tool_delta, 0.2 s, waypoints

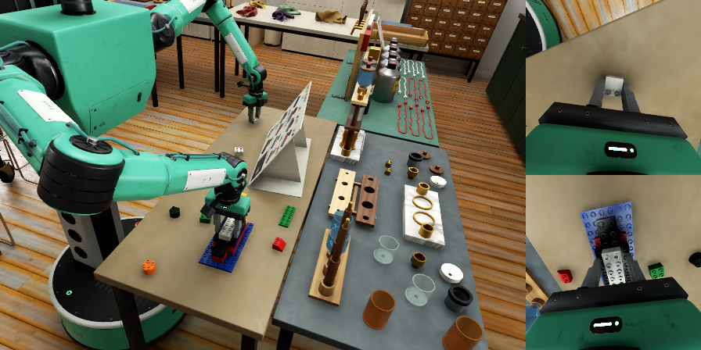R -45 693 674, 0 100 0, -96 0 29, 45. L 16 735 1444, 0 100 -1, 74 0 67, 30. Base. Camera 1475, 5 59 81, 100 -8 0

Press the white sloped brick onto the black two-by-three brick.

R500500485500500500500 L500500490500499501470 B500499500
